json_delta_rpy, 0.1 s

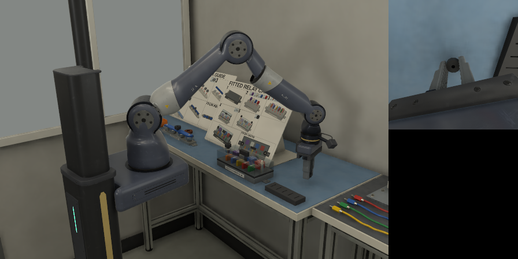R 474 -365 39, -1 0 -100, -98 -19 1, 24. Base. Camera -637 -1034 636, 63 71 -32, 74 -67 -3

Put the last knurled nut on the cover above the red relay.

{"arm": {"position": {"x": -1.1, "y": 1.7, "z": 7.2}, "rotation": {"roll": -0.1, "pitch": 0.0, "yaw": 8.3}, "grip": 0.00}}
